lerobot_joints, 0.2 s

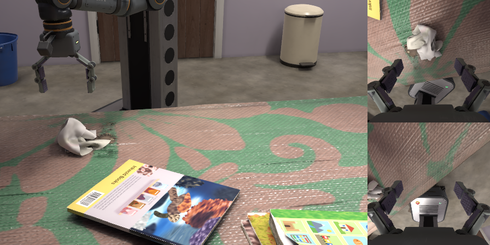R joints 58 -22 16 -12 -76 22, 605 12 138, 0 0 -100, 0 -100 0, 106. L joints 16 7 88 3 -103 29, 505 272 137, 1 7 -100, 50 -87 -5, 106. Torso joints 551. Camera 1167 1096 565, -72 -53 -45, -59 81 1
{"right_j1.pos": 58.2, "right_j2.pos": -21.8, "right_j3.pos": 15.8, "right_j4.pos": -11.7, "right_j5.pos": -76.2, "right_j6.pos": 21.6, "right_grip.pos": 100, "left_j1.pos": 15.7, "left_j2.pos": 6.7, "left_j3.pos": 88.2, "left_j4.pos": 2.7, "left_j5.pos": -102.9, "left_j6.pos": 28.7, "left_grip.pos": 100, "t1.pos": 551.3}

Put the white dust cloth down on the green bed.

{"right_j1.pos": 58.3, "right_j2.pos": -21.8, "right_j3.pos": 15.6, "right_j4.pos": -11.7, "right_j5.pos": -76.0, "right_j6.pos": 21.7, "right_grip.pos": 100, "left_j1.pos": 16.1, "left_j2.pos": 6.7, "left_j3.pos": 92.6, "left_j4.pos": 2.8, "left_j5.pos": -108.3, "left_j6.pos": 29.0, "left_grip.pos": 100, "t1.pos": 551.2}
